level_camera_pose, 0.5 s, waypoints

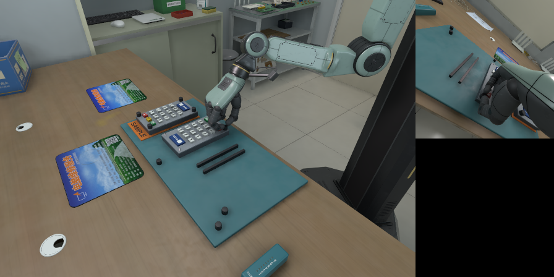R 41 483 668, 1 100 0, -82 0 -57, 0, tips 22 42 129, 24 70 130, 8 52 85, -14 49 76. Base. Camera 522, -2 62 78, 100 2 0
R510621417501600500418500443000t500500500i500500500m500500500r500500500 B500500500

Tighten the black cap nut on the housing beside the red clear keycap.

R511621417498600500400498494001t502507497i501493497m500500496r500501496
